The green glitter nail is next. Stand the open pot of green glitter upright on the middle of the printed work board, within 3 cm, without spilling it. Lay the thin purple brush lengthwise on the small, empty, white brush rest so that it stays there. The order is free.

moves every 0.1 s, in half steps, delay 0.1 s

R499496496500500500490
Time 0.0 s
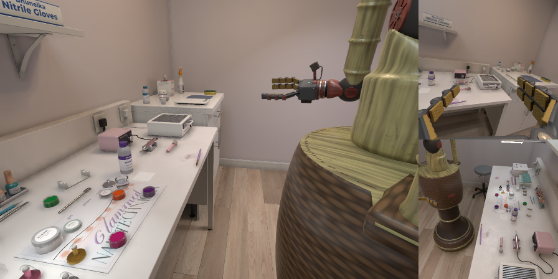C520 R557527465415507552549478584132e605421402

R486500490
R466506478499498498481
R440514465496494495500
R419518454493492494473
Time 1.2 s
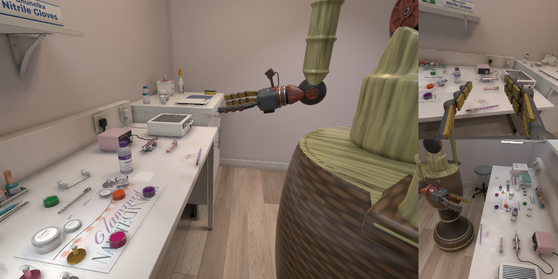C520 R513539441410524535532484593078e577419403

R399524442491486488500
R399524442491486488500
R399524442491486488500
R400522444492486486500
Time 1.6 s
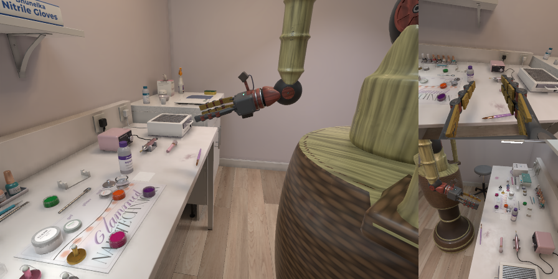C520 R492545430409533525522487597066e561418400

R400522444492486486500
R400522444493486488500
R400522444493486488500
R400522446493486488500
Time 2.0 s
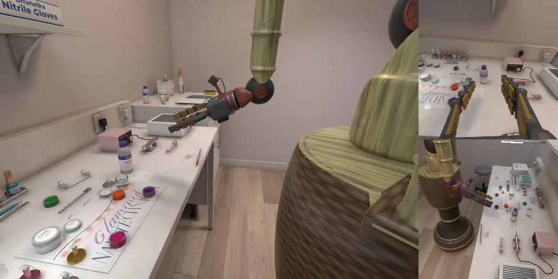C520 R472550418411543514511491599066e543417394

R400522446493486488500
R402522445493486488500
R402520445495488487500
R402522445495488487500
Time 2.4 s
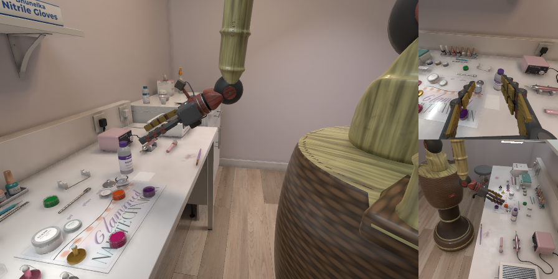C520 R451556407414551503501495600066e528418387

R402522445496488489500
R401522447496488491500
R401520447496490491500
R403522447498490490500
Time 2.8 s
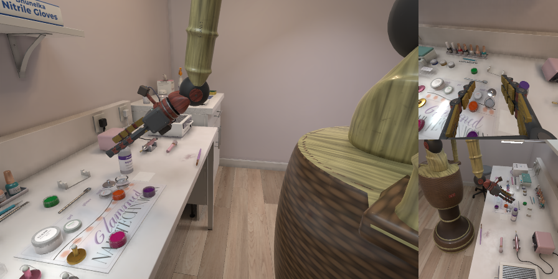C520 R430561396419558495492498600066e514420379

R404524449499492492500
R404528449498494494500
R403532453499496496500
R407538456
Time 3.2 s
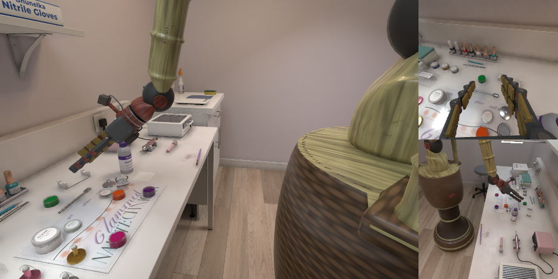C520 R410568385423563490487500599066e502426371

R418542464
R432542472
R449536483
R464532490
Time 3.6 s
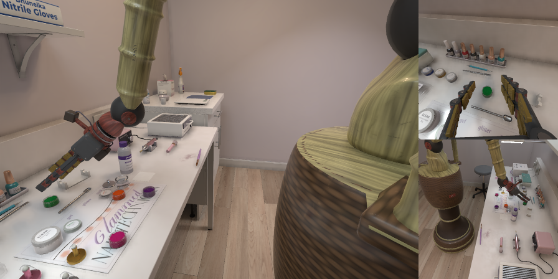C520 R394577378424564489486500599066e491437366

R482520496
Re481520507
hold
hold
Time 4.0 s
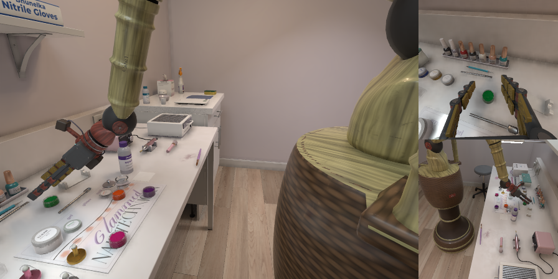C520 R390581377423563489486500599066e487442365

hold
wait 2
R504494500
hold
hold
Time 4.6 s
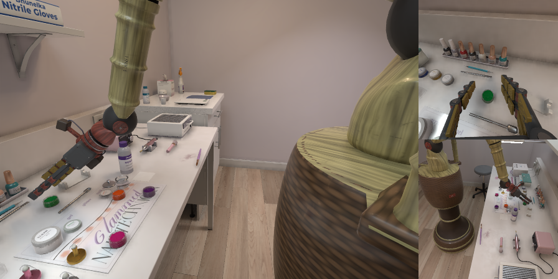C520 R390581377423563489486500599066e486442365

R504494499
hold
hold
R502498499500500500496
R504500500
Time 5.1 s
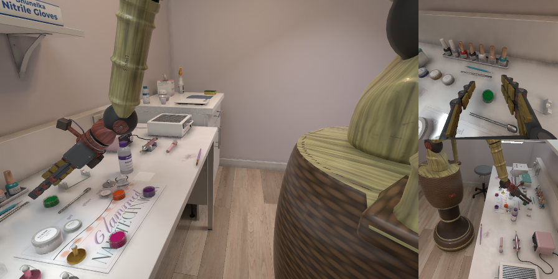C520 R390581377423563489486500599066e487442365

R506504500500500500494
R508506499
R508506499
R508506499500500500493
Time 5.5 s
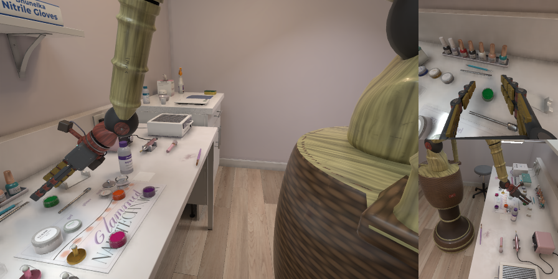C520 R391582377423563489486500599062e486443365

R508506499500500500496
R506506498
R506506498501500502497
R507506497
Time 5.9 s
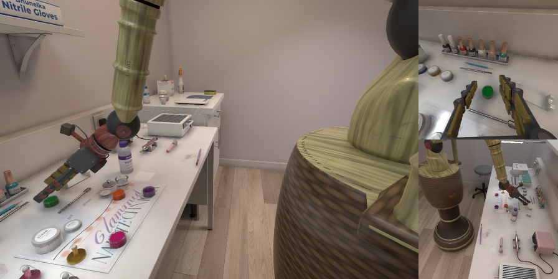C520 R392584377423563489486500599056e486444366

R508508499
R506506500
R506506500
R506506500
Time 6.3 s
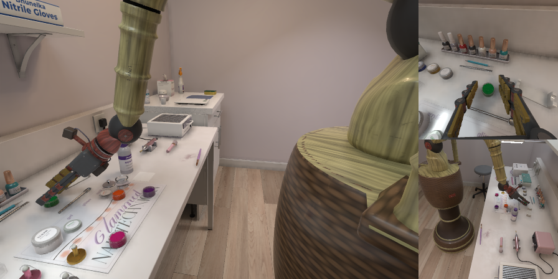C520 R393587377423563490486499599053e486446366

R504506500
R504506499
R502506499
R502506499
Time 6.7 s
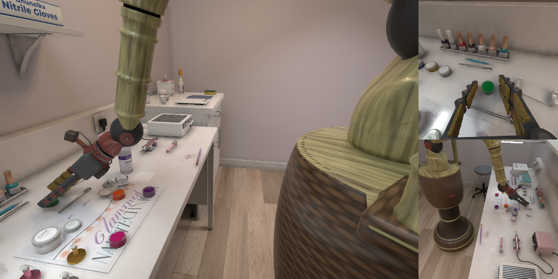C520 R393589377423563490486499599053e485448366

R502508499
R503496497500500500497
hold
R504496499497500499500
